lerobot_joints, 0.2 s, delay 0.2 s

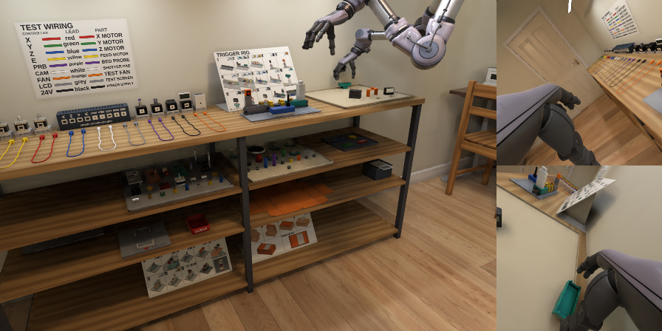R joints 18 31 70 57 -64 -50, 529 -456 921, 0 -1 -100, 83 55 0, 83, tips 15 -2 124, 25 96 125, 5 96 125, -11 40 66, -27 38 60. L joints 10 16 130 155 106 -143, 472 334 1141, 12 23 -97, -62 -74 -25, 96, tips 15 12 123, 26 -105 124, 5 -106 125, -16 -106 122, -40 -102 103. Torso joints 701. Base. Camera 141 1565 1236, 43 -81 -39, -89 -44 -5
{"right_j1.pos": 17.6, "right_j2.pos": 31.0, "right_j3.pos": 69.6, "right_j4.pos": 56.7, "right_j5.pos": -64.0, "right_j6.pos": -50.3, "right_grip.pos": 86, "right_thumb_x.pos": 14.6, "right_thumb_y.pos": -2.0, "right_thumb_z.pos": 124.0, "right_index_x.pos": 25.0, "right_index_y.pos": 95.8, "right_index_z.pos": 125.5, "right_middle_x.pos": 5.0, "right_middle_y.pos": 95.9, "right_middle_z.pos": 125.4, "right_ring_x.pos": -11.3, "right_ring_y.pos": 40.1, "right_ring_z.pos": 65.6, "right_little_x.pos": -27.1, "right_little_y.pos": 37.9, "right_little_z.pos": 59.8, "left_j1.pos": 10.2, "left_j2.pos": 16.5, "left_j3.pos": 130.2, "left_j4.pos": 155.0, "left_j5.pos": 106.1, "left_j6.pos": -143.5, "left_grip.pos": 100, "left_thumb_x.pos": 15.0, "left_thumb_y.pos": 12.0, "left_thumb_z.pos": 123.1, "left_index_x.pos": 25.9, "left_index_y.pos": -105.4, "left_index_z.pos": 124.4, "left_middle_x.pos": 5.0, "left_middle_y.pos": -106.2, "left_middle_z.pos": 125.3, "left_ring_x.pos": -16.1, "left_ring_y.pos": -106.3, "left_ring_z.pos": 121.7, "left_little_x.pos": -39.7, "left_little_y.pos": -102.0, "left_little_z.pos": 103.2, "t1.pos": 701.0, "forward.pos": 0.0, "left.pos": 0.0, "turn_left.pos": 0.0}

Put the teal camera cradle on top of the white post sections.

{"right_j1.pos": 18.2, "right_j2.pos": 30.8, "right_j3.pos": 67.8, "right_j4.pos": 56.8, "right_j5.pos": -63.3, "right_j6.pos": -51.8, "right_grip.pos": 86, "right_thumb_x.pos": 14.7, "right_thumb_y.pos": -1.9, "right_thumb_z.pos": 124.0, "right_index_x.pos": 25.0, "right_index_y.pos": 95.2, "right_index_z.pos": 125.4, "right_middle_x.pos": 5.0, "right_middle_y.pos": 96.1, "right_middle_z.pos": 125.5, "right_ring_x.pos": -11.4, "right_ring_y.pos": 40.1, "right_ring_z.pos": 65.7, "right_little_x.pos": -27.3, "right_little_y.pos": 37.9, "right_little_z.pos": 59.4, "left_j1.pos": 10.2, "left_j2.pos": 16.5, "left_j3.pos": 130.2, "left_j4.pos": 155.1, "left_j5.pos": 106.1, "left_j6.pos": -143.5, "left_grip.pos": 100, "left_thumb_x.pos": 15.0, "left_thumb_y.pos": 11.9, "left_thumb_z.pos": 123.1, "left_index_x.pos": 25.9, "left_index_y.pos": -105.4, "left_index_z.pos": 124.4, "left_middle_x.pos": 5.0, "left_middle_y.pos": -106.2, "left_middle_z.pos": 125.3, "left_ring_x.pos": -16.1, "left_ring_y.pos": -106.3, "left_ring_z.pos": 121.7, "left_little_x.pos": -39.7, "left_little_y.pos": -102.0, "left_little_z.pos": 103.2, "t1.pos": 701.0, "forward.pos": 0.0, "left.pos": 0.4, "turn_left.pos": 0.0}
